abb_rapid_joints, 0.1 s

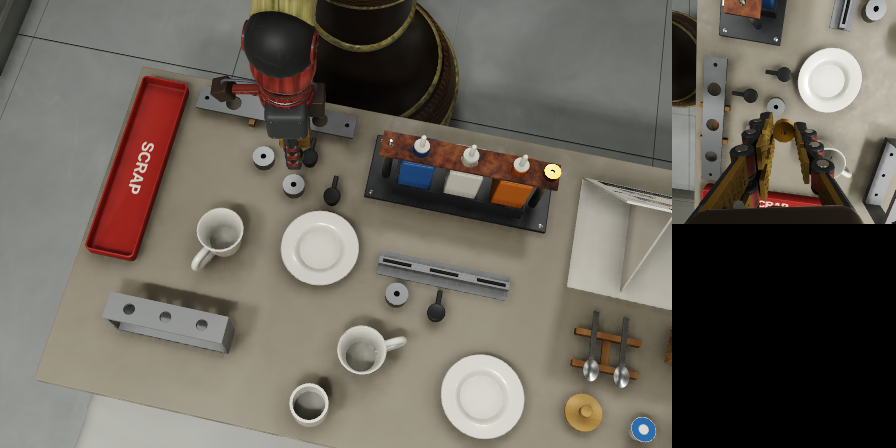R joints -24 24 25 86 1 45 -100, 589 256 185, -1 1 -100, 83 56 0, 22. Torso joints 255. Camera 965 582 1221, -29 -19 -94, -57 82 0
MoveAbsJ [-24.3,23.8,24.9,85.9,1.0,45.1,-100.2], vmax, fine, tool0;
g_MoveTo 22.4;
Set_torso [255.2];

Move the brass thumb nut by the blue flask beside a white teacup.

MoveAbsJ [-21.0,27.0,24.5,82.7,0.2,45.2,-75.4], vmax, fine, tool0;
g_MoveTo 17.4;
